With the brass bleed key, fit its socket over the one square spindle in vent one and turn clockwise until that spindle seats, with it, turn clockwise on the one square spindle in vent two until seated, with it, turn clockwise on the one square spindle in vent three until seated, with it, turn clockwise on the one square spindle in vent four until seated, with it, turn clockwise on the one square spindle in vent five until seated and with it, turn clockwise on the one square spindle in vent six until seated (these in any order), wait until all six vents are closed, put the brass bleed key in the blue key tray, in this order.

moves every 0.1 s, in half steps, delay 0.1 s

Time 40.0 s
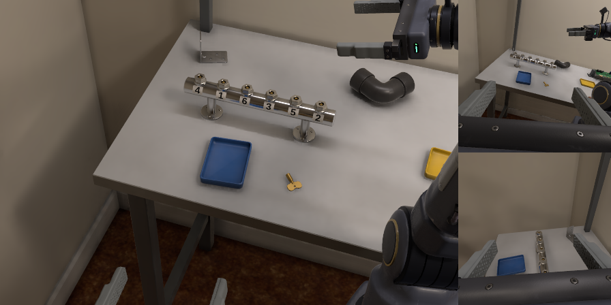C547 R550652463410527534535499594110e583607373 L486659350522518596597487480110e533611260

hold
R494516489499492491500
R481540471499482476479
R471566452502468458500
R469582436507458445460 L501498498
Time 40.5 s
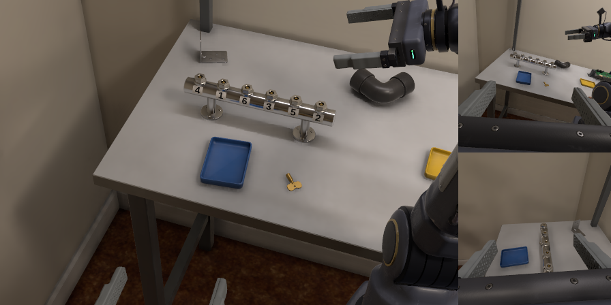C547 R548658459411537526527496596110e583607373 L486660350522518596597487480110e533611260

R475588432513450440460
R483586433519446441460
R492582439525444441460e497502481
R500572446530446445468
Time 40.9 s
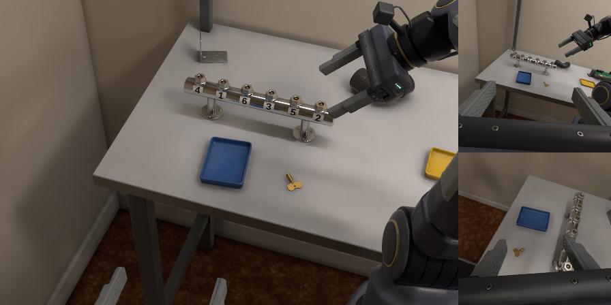C547 R543676446429570503486482597073e584607371 L486659350522518596597487480110e533611260

R505564455532446450500
R508556462536444452500
R510550469539444455500
R508544475541442460500
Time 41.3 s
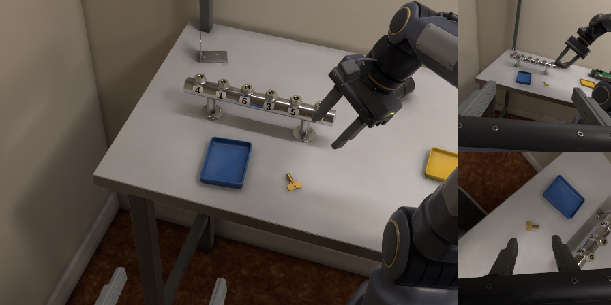C547 R544689437457590501443472578048e584608366 L486659350522518596597487480110e533611260

R505540481544440464500
R503532488545442468500
R497528490546440471500e512514459
R495524491545438473500
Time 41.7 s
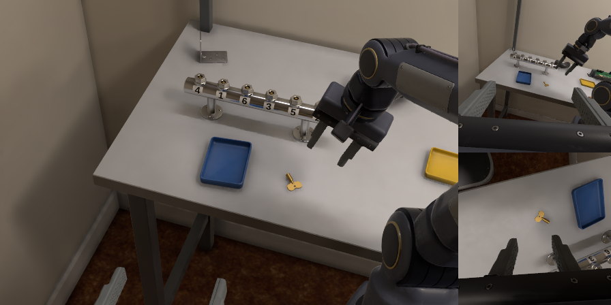C547 R544697434477596518411472536048e587610358 L486659350522518596597487480110e533611260

R490520492544438474500
R486516492546436477500
R484512492544440481500
R482510491541444484500
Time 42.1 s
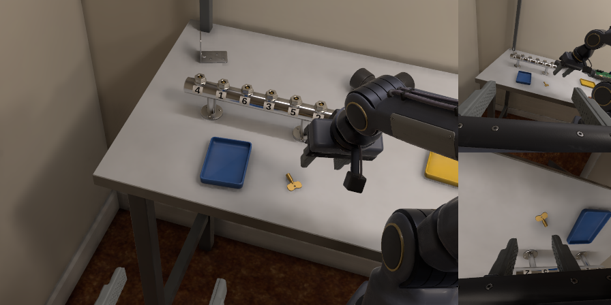C547 R542701432480590539402485486048e591613351 L486659350522518596597487480110e533611260

R484506492531454486500
R486504492523466490500
R493502497513482494500
R496502499505492498500 L502500501
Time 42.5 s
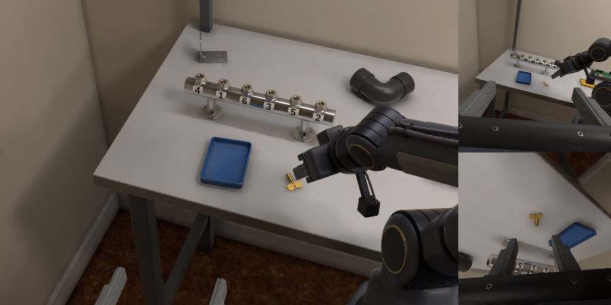C547 R539702430475582551410499456048e596616347 L486659350522518596597487480110e533611260

hold
hold
hold
hold
R494506515500502500492
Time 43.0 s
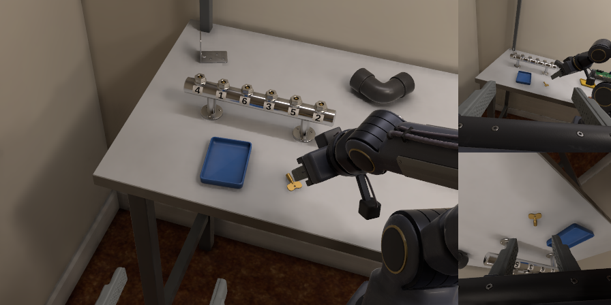C547 R538702430474582551411500455048e597616347 L486659350522518596597487480110e533611260

R486514529
R482534536500504500500
R482550534499506502500
R488558525501506503500
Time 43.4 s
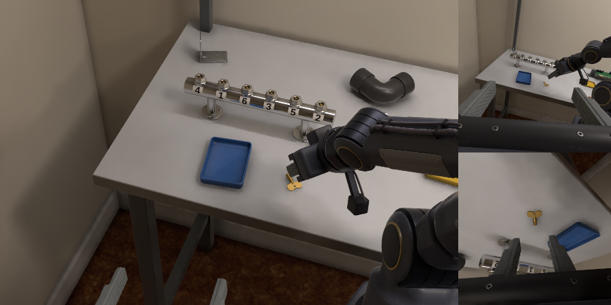C547 R535707436476582552410500457040e589612354 L486659350522518596597487480110e533611260

R492554516502504501500
R497542507500502500500
R499530502
hold
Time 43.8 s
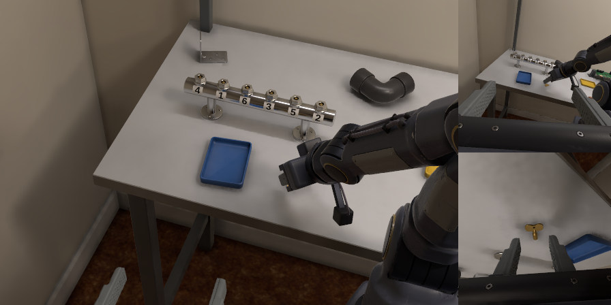C547 R534717439477582552409500459040e571608364 L486660350522518596597487480110e533611260

R503506499
hold
hold
hold
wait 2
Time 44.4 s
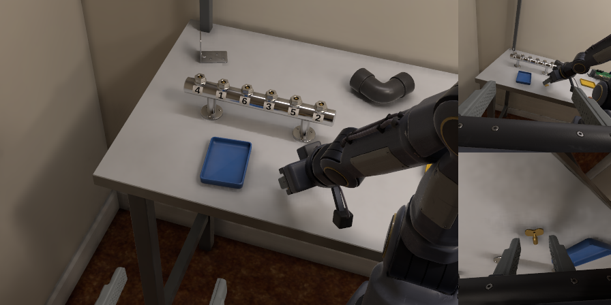C547 R534718439476582552409500459040e568608366 L486659350522518596597487480110e533611260

R502498501
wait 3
R502502501
R499506502
R499510502
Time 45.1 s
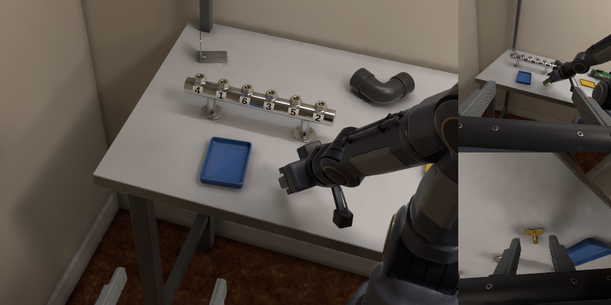C547 R534718439476582552409500459040e568608366 L486659350522518596597487480110e533611260

R500508500
R503506499
R503504499
R502506501
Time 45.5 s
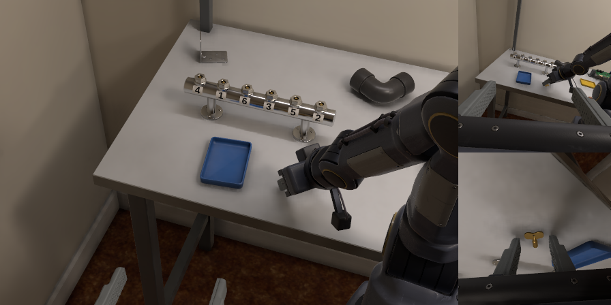C547 R533720439476582552409500459040e566608368 L486660350522518596597487480110e533611260

hold
R502502501
R503502499
R503504499
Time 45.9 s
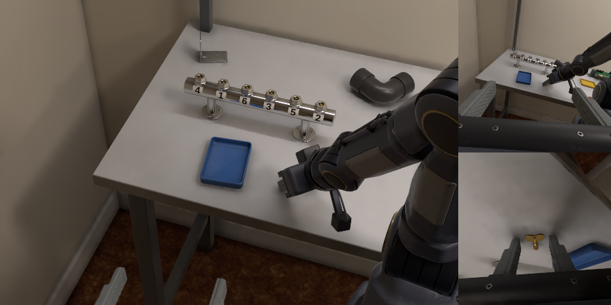C547 R533721439476582552409500459040e564608369 L486660350522518596597487480110e533611260

R500504500
R502500501
hold
hold
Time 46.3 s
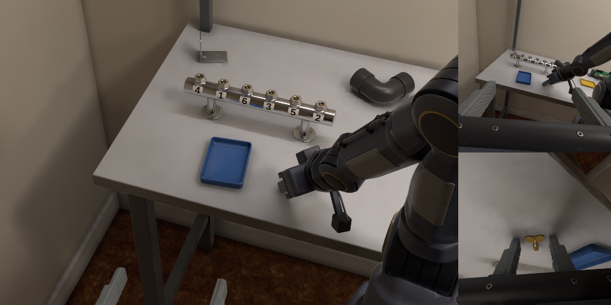C547 R534721439477582552409500459040e564608369 L486660350522518596597487480110e533611260

R500500500
hold
hold
R500500500500500500460
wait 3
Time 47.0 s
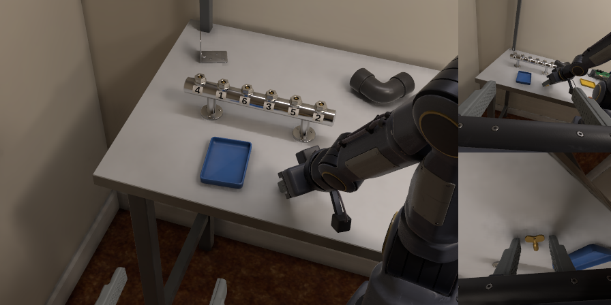C547 R534721439477582552409500459040e564608369 L486659350522518596597487480110e533611260

hold
hold
R502498501
R502494501
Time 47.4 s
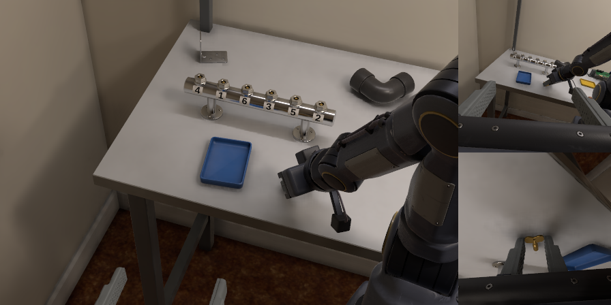C547 R533721439477582552409500459027e563608369 L486659350522518596597487480110e533611260

R502486501
R501474498
R503464499
R503470499
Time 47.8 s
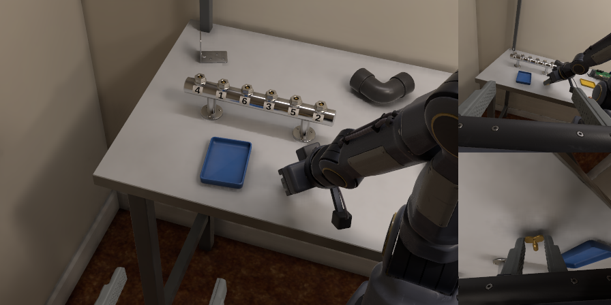C547 R533719439477582552409500459027e568608367 L486660350522518596597487480110e533611260

hold
hold
hold
R499482504506486491500
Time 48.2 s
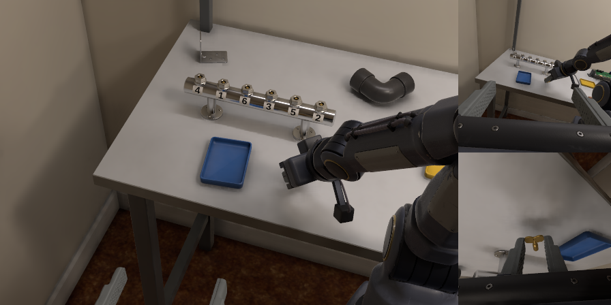C547 R534715439477582552409500459027e573608364 L486659350522518596597487480110e533611260

R497464507511468478500
R495446513517452468500
R493440517520444460500
R489442522521440457500
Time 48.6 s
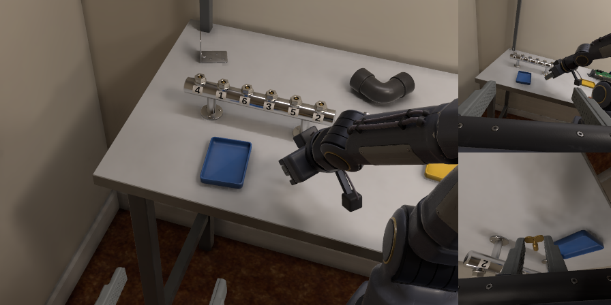C547 R533709440477581553420515442027e580608362 L486659350522518596597487480110e533611260

R485448526521440457500
R484454530520438454500
R483458532520440454500
R480464535520440454500
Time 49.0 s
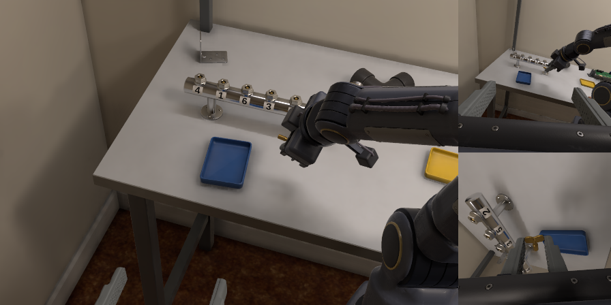C547 R530698445478580555459544420027e589608366 L486659350522518596597487480110e533611260

R480468535520440454500
R480474535519440456500
R479476537520438454500
R479482537519440452500
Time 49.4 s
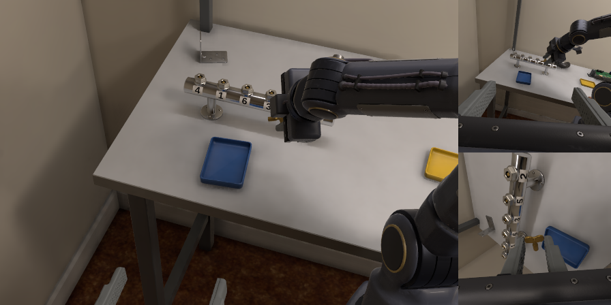C547 R525691452480579558512560421027e592607377 L486659350522518596597487480110e533611260

R480486535519440452500
R481488533518440453500
R483490532518442453500
R485494528519442452500
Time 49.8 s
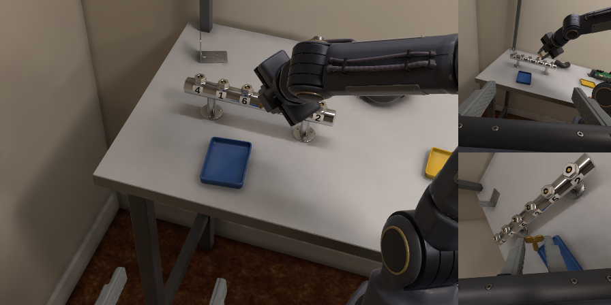C547 R521688460481578560562557446027e592607388 L486660350522518596597487480110e533611260

R485498526517440451500
R488498521517442451500
R491500518517442451500
R493502512515448456500
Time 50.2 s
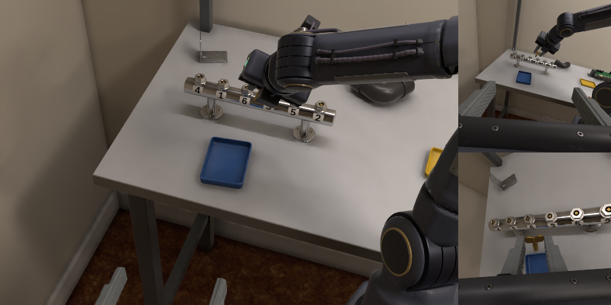C547 R517688465483577562593533485027e590608397 L486659350522518596597487480110e533611260

R496502509513452460500
R499502504510464469500
R502500501507474477500
R503500499504488489500
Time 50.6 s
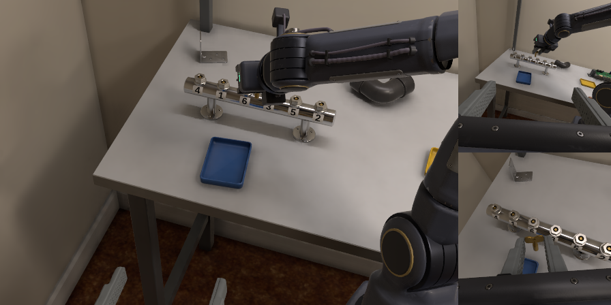C547 R516688467483575564598506519027e589609401 L486660350522518596597487480110e533611260

R503500499501496496500
hold
hold
hold
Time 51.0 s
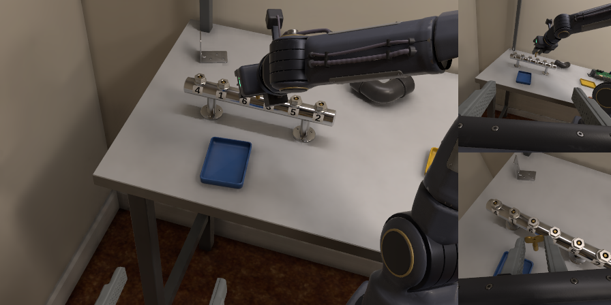C547 R516689467484575564597500525027e589609401 L486660350522518596597487480110e533611260

hold
hold
R501498498
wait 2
R503498499
hold
R491496505
R474496518501504503500
R452494535506508502500
R436492548510514502500
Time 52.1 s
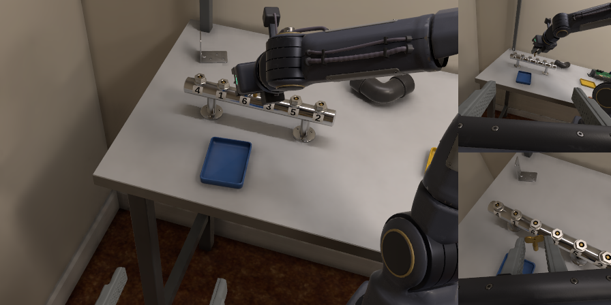C547 R514688469484575564597501524027e588609404 L486659350522518596597487480110e533611260

R429492554519520501500e441546619
R426492557528526500500
R433496555535530499500
R440502549539532500500
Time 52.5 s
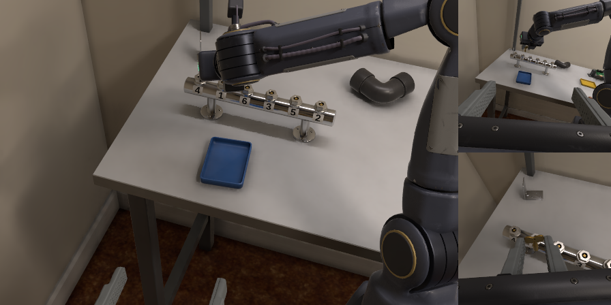C547 R500687479493567574599499510027e576618426 L486660350522518596597487480110e533611260

R456510536536528501500
R475516520526520506500
R491514507515510506500
R499508502
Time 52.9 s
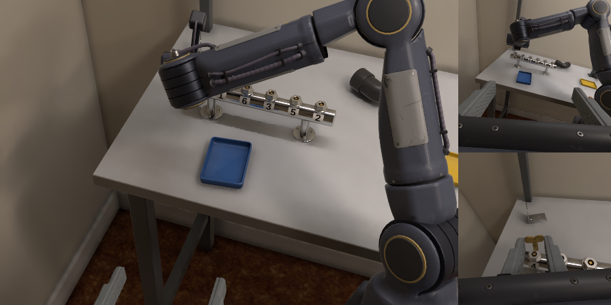C547 R490689487508549587600500491027e558629438 L486660350522518596597487480110e533611260

hold
hold
hold
R501502498498504499500
R501506498
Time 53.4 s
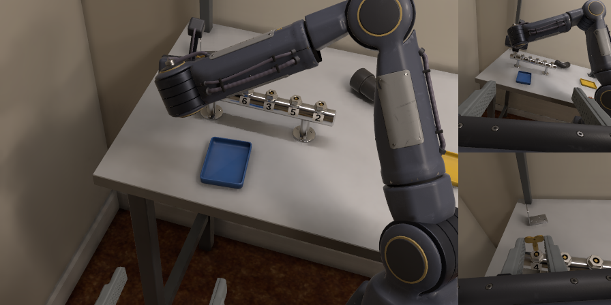C547 R490690488508547588599502489027e556630439 L486660350522518596597487480110e533611260

R500510500498504499500
R500510500
R501510498
R503510499
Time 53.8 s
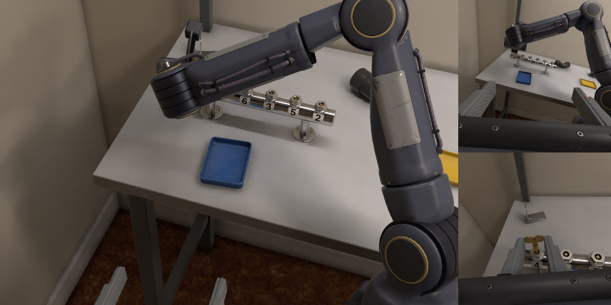C547 R489693488511548587599501487027e554631439 L486660350522518596597487480110e533611260

R503508499
R503508499
R503506499
R503504499
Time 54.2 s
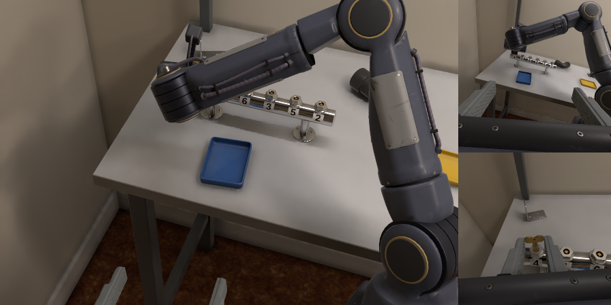C547 R490695488511548587599501487027e554632440 L486660350522518596597487480110e533611260

R501502498499502502500
R501502498499506502500
R501502498500512500500
R501500498500514500500
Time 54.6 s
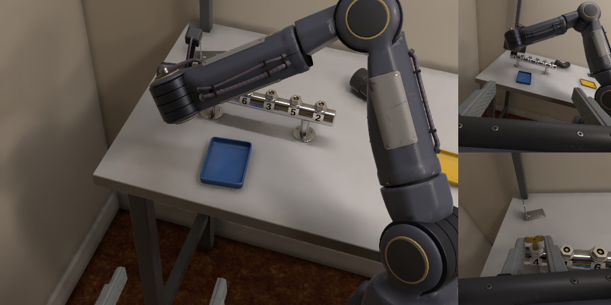C547 R490696488513548587599502484027e553633440 L486659350522518596597487480110e533611260

R501498498500510500500
hold
hold
R503498499500500500514
R503498499500500500509
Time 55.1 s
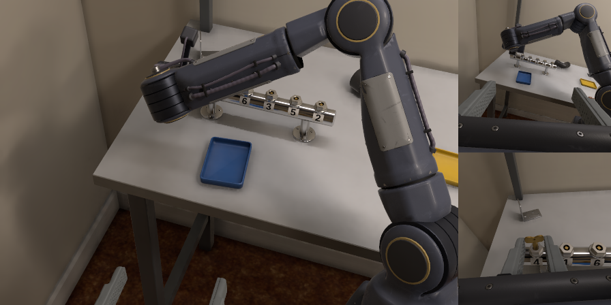C547 R489696488518548586598502478027e550634440 L486660350522518596597487480110e533611260

hold
hold
hold
R501498498
R501498498495500502500
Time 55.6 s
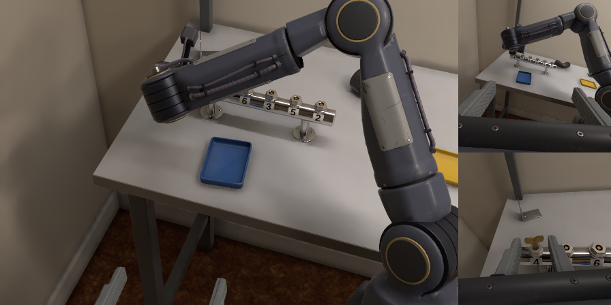C547 R490696488518548586598502478036e550634440 L486660350522518596597487480110e533611260

R502500501470500505500e525498508
R504498501445498509500
R502496501435482496500
R500496500443464482500
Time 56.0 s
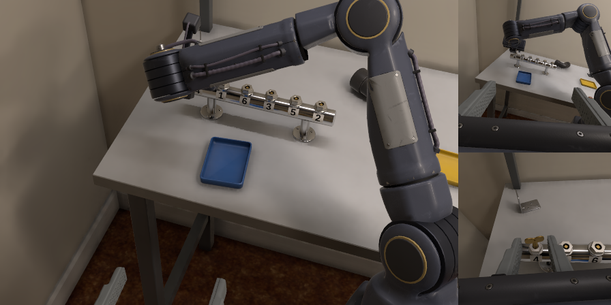C547 R490696488517565574598500478036e555634442 L486660350522518596597487480110e533611260

R500498500447452477500
R500498500447448477500e518520524
R503496499449444482500
R503498499448440486500
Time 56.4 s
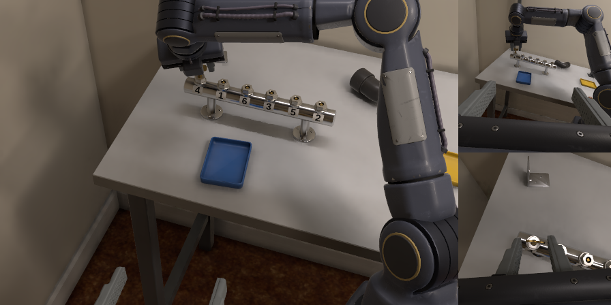C547 R489695488510587548598483511036e560635444 L486659350522518596597487480110e533611260

R503498499452440492500
R501498498453440494500
R502498501457444500500
R500498500463450502464
